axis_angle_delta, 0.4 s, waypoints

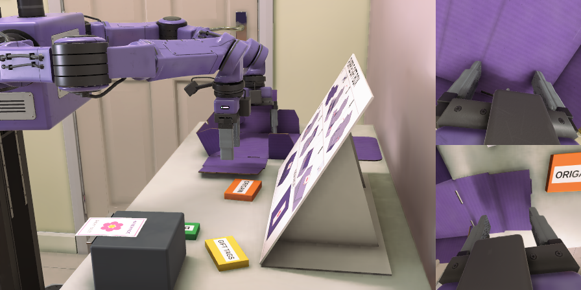R 534 -171 838, 1 5 -100, -13 -99 -5, 72. L 589 86 798, 3 -24 -97, -99 -12 0, 93. Base. Camera 590 -1303 1198, -7 95 -30, 100 6 -3

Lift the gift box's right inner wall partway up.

right position: -0.2 -2.5 -0.9; rotation: 1.00 -0.05 0.00 1.5
left position: -0.1 0.1 -1.5; rotation: 0.59 0.66 0.47 0.5; gripper: 9.4
